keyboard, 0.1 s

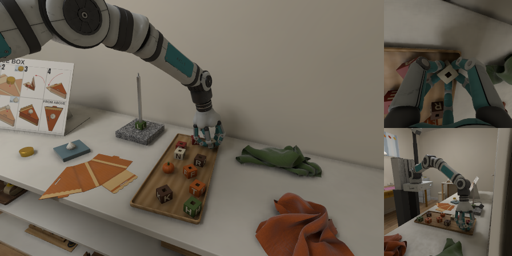R 106 400 678, 28 96 5, 46 -9 -89, 33, tips 0 -25 147, 24 -8 147, 14 20 146, -13 19 147, -23 -7 146. Base. Camera 431, 3 45 89, 100 -7 0

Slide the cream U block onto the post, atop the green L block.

> r13 x14 thumb 0 -1 1 index 1 0 1 middle 1 1 1 ring -1 1 1 little -3 -1 2
